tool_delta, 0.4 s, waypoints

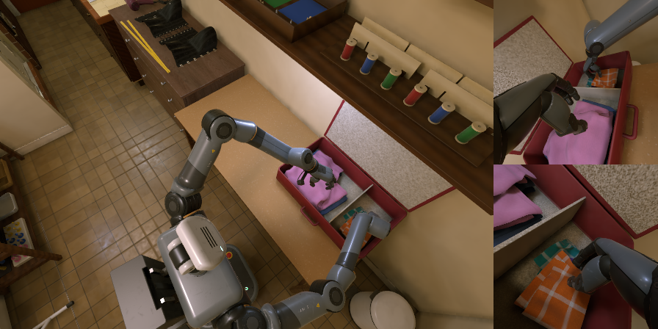R 567 1160 288, -12 99 -11, 71 16 69, 13, tips 17 32 123, 25 62 125, 6 63 125, -13 41 63. L 331 977 418, 10 99 -4, -99 10 12, 44, tips 17 -16 124, 26 -77 125, 6 -77 124, -13 -41 67. Base. Camera 1218, 0 88 47, 100 0 0

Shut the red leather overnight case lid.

R499504498495500500516t500491500i501509499m500507499r500499503 L500500500500500500501t500500500i500500501r500500500 B500500500
